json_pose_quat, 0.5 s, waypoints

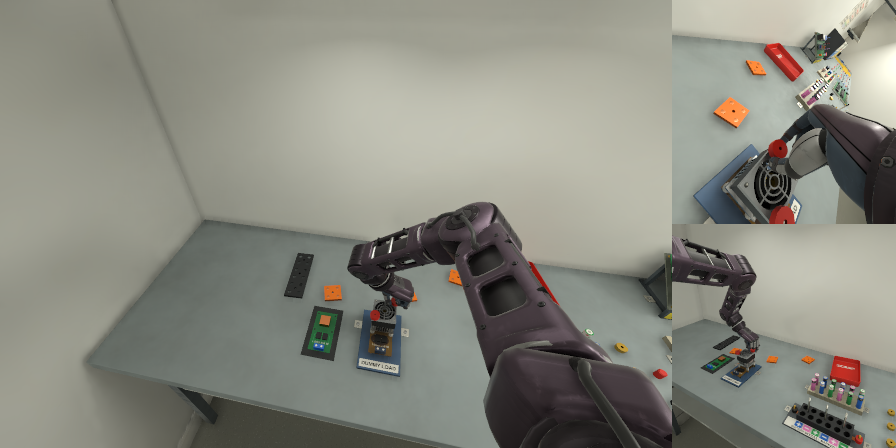R 458 -355 109, 0 0 -100, -37 -93 0, 10, tips 12 23 104, 12 56 105, 5 37 60, -8 34 54, -18 33 48. Base. Camera 129 -37 758, 69 -30 -66, -41 -91 0
{"arm": {"position": [0.458, -0.355, 0.109], "rotation": [0.001, -0.983, 0.186, 0.002], "gripper": 0.010, "thumb": [0.012, 0.023, 0.104], "index": [0.012, 0.056, 0.105], "middle": [0.005, 0.037, 0.060], "ring": [-0.008, 0.034, 0.054], "little": [-0.018, 0.033, 0.048]}, "base": [0.000, 0.000, 0.000]}

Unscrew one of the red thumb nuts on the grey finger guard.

{"arm": {"position": [0.458, -0.356, 0.110], "rotation": [0.002, -0.933, -0.360, -0.001], "gripper": 0.000, "thumb": [0.013, 0.030, 0.103], "index": [0.014, 0.047, 0.104], "middle": [0.005, 0.037, 0.056], "ring": [-0.008, 0.034, 0.050], "little": [-0.018, 0.034, 0.045]}}
